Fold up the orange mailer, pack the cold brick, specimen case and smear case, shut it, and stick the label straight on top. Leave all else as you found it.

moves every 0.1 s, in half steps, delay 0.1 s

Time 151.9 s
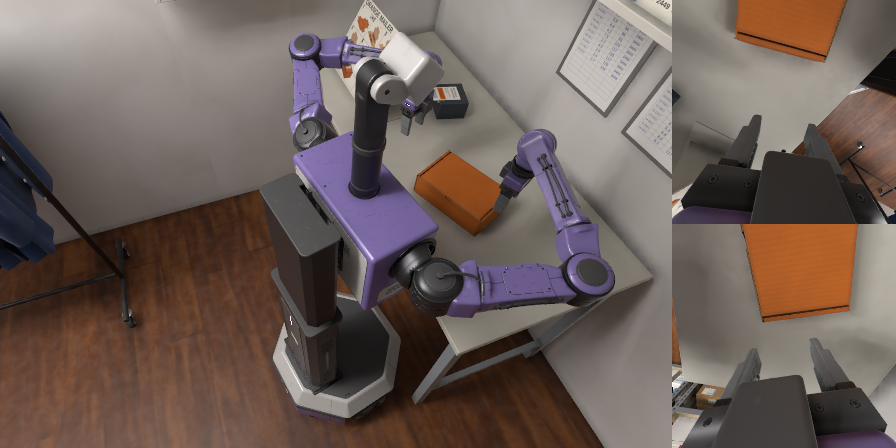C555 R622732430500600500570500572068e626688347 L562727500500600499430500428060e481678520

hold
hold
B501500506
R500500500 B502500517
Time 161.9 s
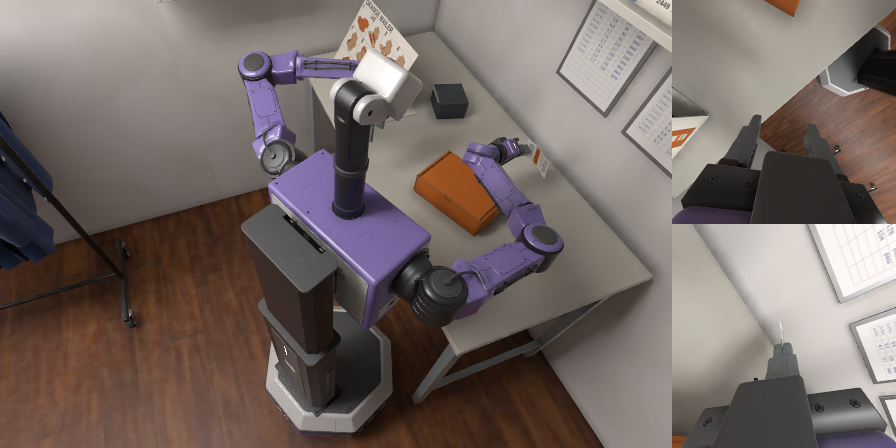C555 R652731476586529542541411479000e617703375 L534727491500600500444500417060e448677498

B476502442
B480501452
R501502503 L501502503 B485501465
R498500503 B490501477
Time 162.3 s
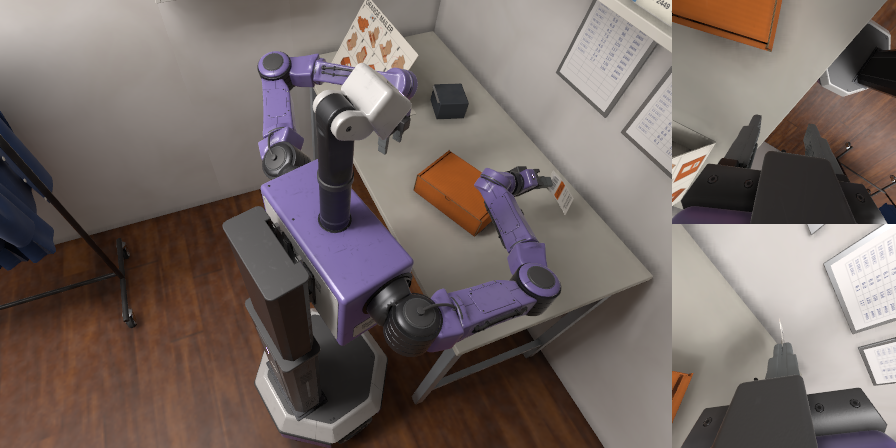C555 R658731446591529528537411473000e608703349 L544727478500600500432500427060e461677498

R497500505
R499502506498500499500 L498502503
hold
hold
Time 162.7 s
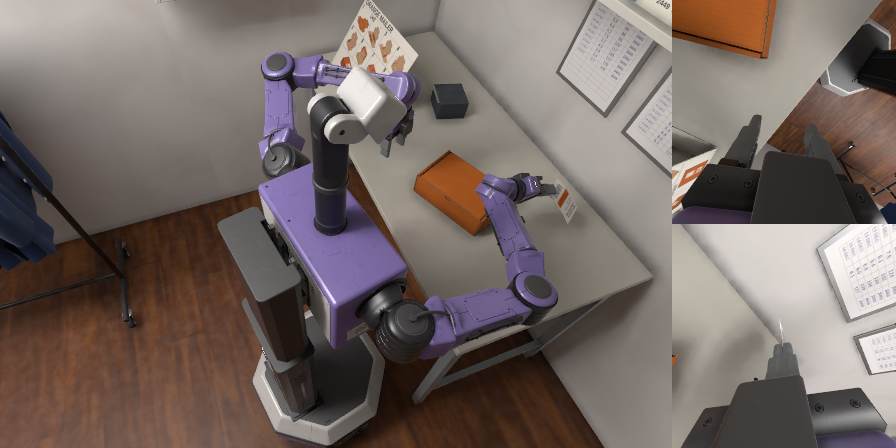C555 R658731441592529526536411472000e605703344 L545727477500600499430500429060e464678498

hold
hold
hold
hold
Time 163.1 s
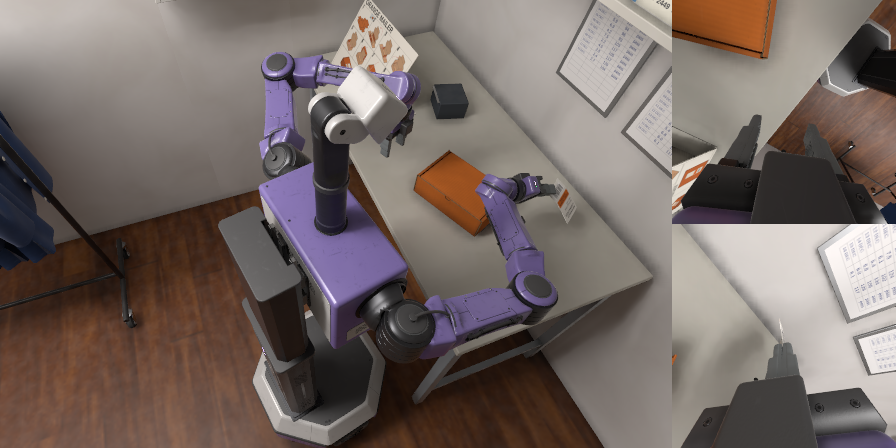C555 R658731441592529525536411472000e605703344 L545727476500600500430500429060e464678498

hold
hold
R477494504501480507500 L544510515506502494485 B500500500
R454490509498460515500 L588520530511502488470
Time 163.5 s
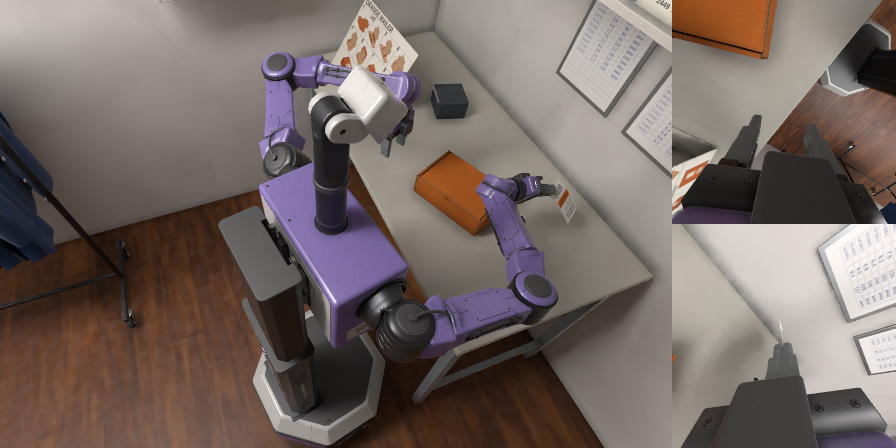C555 R658731441592529527536411473000e605703343 L546727477501600500430500429058e465677498

R433486513499444522500 L628528545516504484500
R426486514498438524500e519468417 L642532549519504483485e602496497
R422486514499436527500e513470418 L646532551520504481500e605502492
R419484515499434527500e508472424 L646532551518504480485e603510488
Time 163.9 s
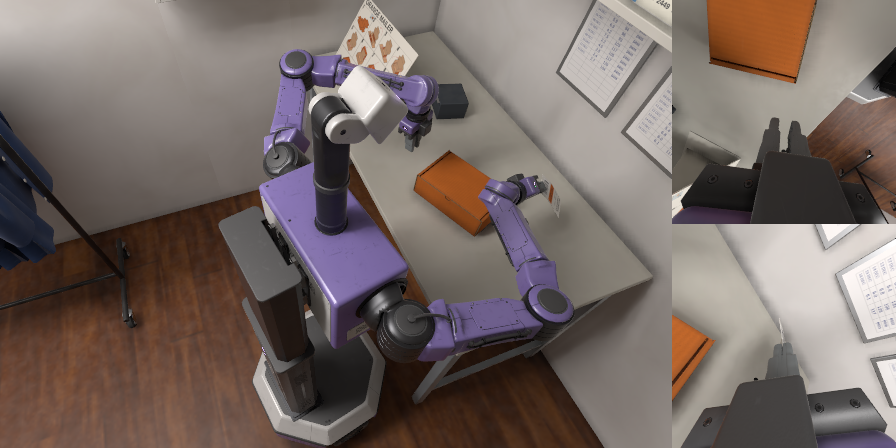C555 R649729443578539549551415485000e607699334 L564732483507599507429510431015e476676498

R417480514500434525500 L646532551519504478500e601514483
R416480511500434525500 L638530549518504480500e596520480
R416480508500434525500 L602522535513502484500
R414480507500434525500 L557510520
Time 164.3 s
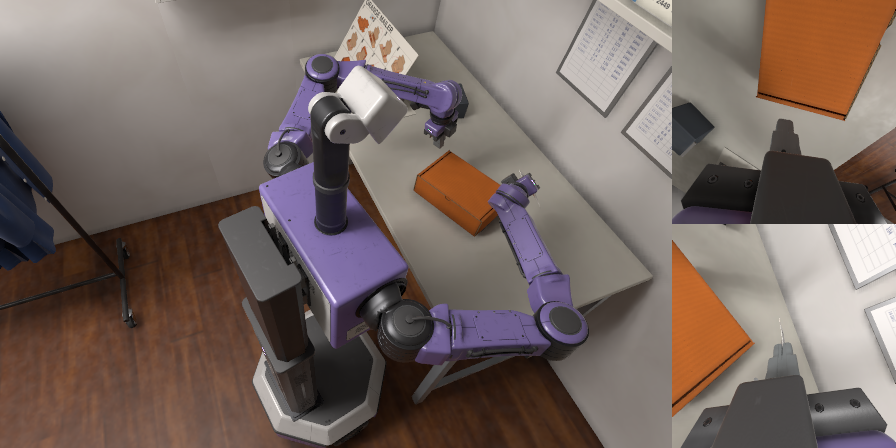C555 R636727445550548572564424507000e609694322 L587737491517597516429523434000e493677495

R411480508502434522500
R407478511503434520500e497476480
R405482511506434515500
R405484514510434508500 L502500501
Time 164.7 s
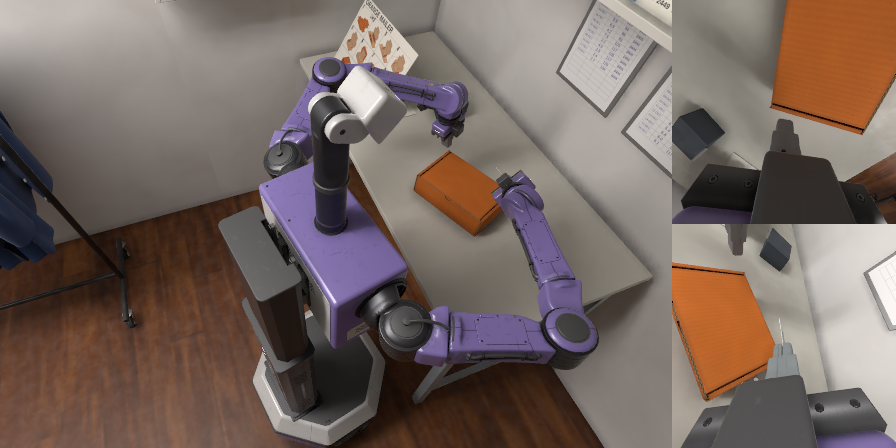C555 R622724446516552584566431531000e608688317 L591737493520596518430527434000e497679494

R408492518519438495500
R414502523529446481500
R427514528536462467500
R444524531541478459500e498558508
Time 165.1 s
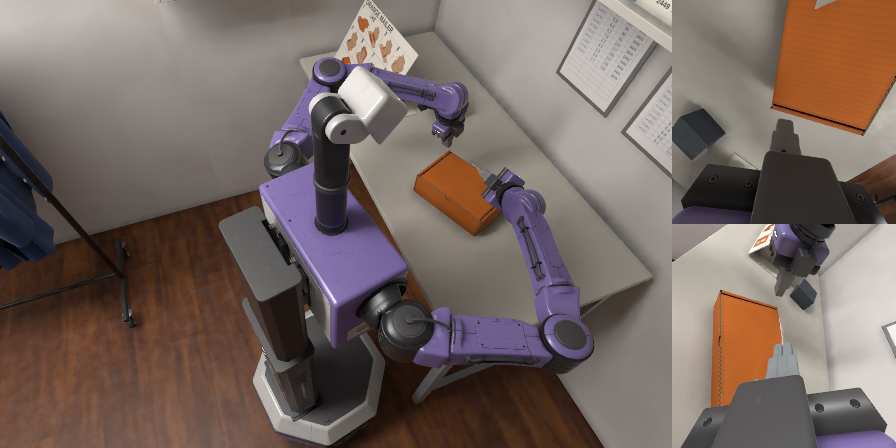C555 R608723449489544589551426543000e608694316 L591737493520596518430527434000e497679494

R457528533544490453500e494568506
R461528529543496455500e485598506
R472518521533498466500e485590503
R485510510520500481500e487564499
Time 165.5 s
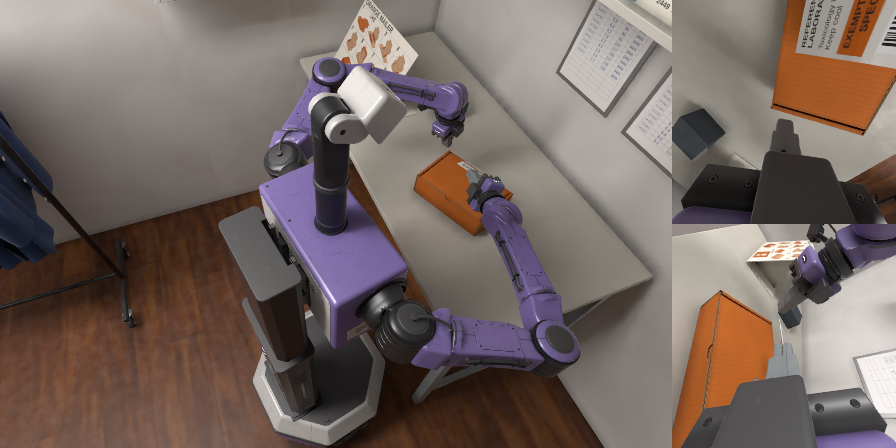C555 R600727454491525596528408527000e608705317 L591737493520596518430527434000e497679494

Re494528499
hold
R500500500
hold
